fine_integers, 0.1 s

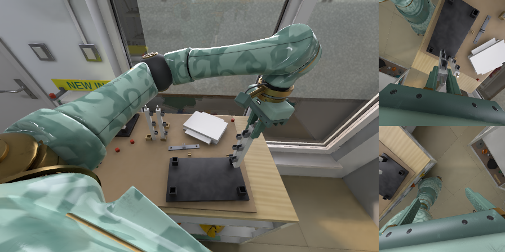R 324 -298 411, 0 0 -100, 0 -100 0, 110. L 432 50 345, 0 1 -100, 68 73 1, 20. Base. Head 34 45. Camera 100 45 641, 58 40 -71, 57 -82 0
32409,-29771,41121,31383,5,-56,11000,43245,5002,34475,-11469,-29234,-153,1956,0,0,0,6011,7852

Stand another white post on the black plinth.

32387,-29730,41137,31388,4,-50,11000,41493,1966,34352,-13789,-28165,-31,37,2,-7,-2,6005,7853
